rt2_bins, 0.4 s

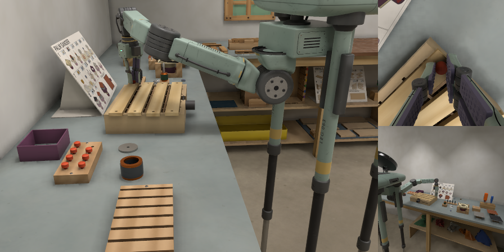R 582 -481 99, -1 -1 -100, -90 -44 1, 15. Base. Camera 794 921 455, -28 -88 -38, -95 31 -1

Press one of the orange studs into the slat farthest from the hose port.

0 128 128 132 128 128 128 200 128 128 128
